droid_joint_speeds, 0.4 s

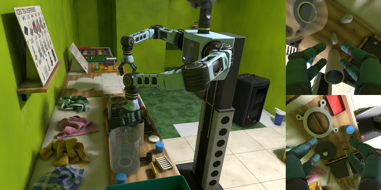R joints 108 76 -114 117 -89 83 66, 414 -324 1023, 0 0 -100, -90 43 0, 59, tips 19 -38 131, 19 38 131, -19 38 131, -19 -38 131. L joints 84 46 -101 100 -103 75 -3, 492 196 940, 9 5 -99, 49 -87 0, 27, tips 19 22 131, 19 -22 131, -19 -22 131, -19 22 131. Torso joints 775. Base. Camera 640 1082 1484, -21 -89 -40, -97 23 2

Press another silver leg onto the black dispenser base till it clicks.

[0.00, 0.00, 0.00, 0.00, 0.00, 0.00, 0.00, 0.46, 0.000, 0.000, 0.000, 0.000, 0.000, 0.000, 0.000, 0.000, 0.000, 0.000, 0.000, 0.000, -0.17, -0.09, -0.07, -0.16, -0.12, -0.17, 0.00, 0.76, 0.000, 0.000, 0.000, 0.000, 0.000, 0.000, 0.000, 0.000, 0.000, 0.000, 0.000, 0.000, 0.000, 0.000, 0.000, 0.000]
